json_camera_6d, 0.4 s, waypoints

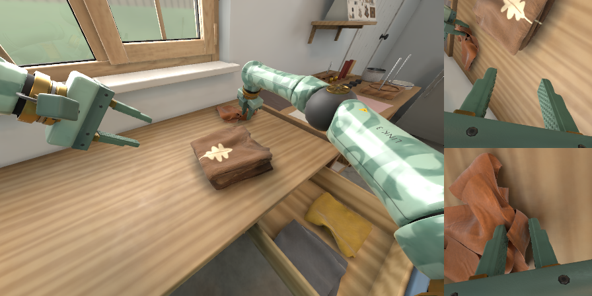R 115 -156 696, 1 48 88, 55 73 -41, 26. L -181 -38 321, 51 21 84, -50 86 9, 50. Base. Head -23 40. Camera 1139, 0 -76 -64
{"right": {"position": [0.115, -0.156, 0.696], "rotation": [0.835, -0.486, 0.257, 0.549, 0.728, -0.410], "gripper": 0.026}, "left": {"position": [-0.181, -0.038, 0.321], "rotation": [0.703, 0.459, -0.543, -0.496, 0.864, 0.088], "gripper": 0.050}, "base": [0.000, 0.000, 0.000], "head": [-0.398, 0.700]}

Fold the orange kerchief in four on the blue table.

{"right": {"position": [0.121, -0.154, 0.689], "rotation": [0.836, -0.486, 0.257, 0.549, 0.728, -0.410], "gripper": 0.015}, "left": {"position": [-0.181, -0.038, 0.321], "rotation": [0.703, 0.459, -0.543, -0.496, 0.864, 0.088], "gripper": 0.050}, "base": [0.000, 0.000, 0.000], "head": [-0.397, 0.700]}
